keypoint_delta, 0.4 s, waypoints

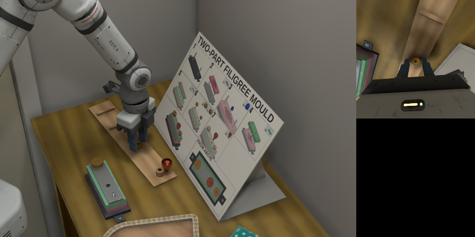R -110 1064 1163, 0 100 0, 52 0 85, 33. Base. Camera 1093, 0 65 76, 100 0 0

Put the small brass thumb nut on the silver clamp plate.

R498507500502501501502500501
